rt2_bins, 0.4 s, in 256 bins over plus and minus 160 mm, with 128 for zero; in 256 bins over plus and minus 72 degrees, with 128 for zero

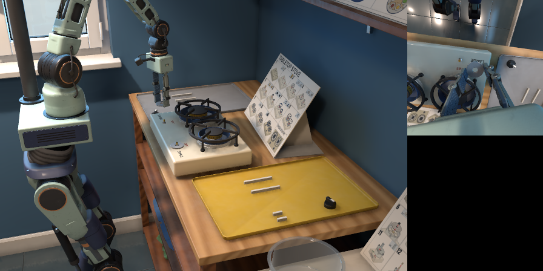R 389 166 977, 1 1 -100, -38 93 0, 45. Base. Camera 49 -1535 1667, 26 86 -44, 96 -29 -1

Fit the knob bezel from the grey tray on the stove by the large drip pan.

0 125 123 108 128 128 128 189 128 128 128
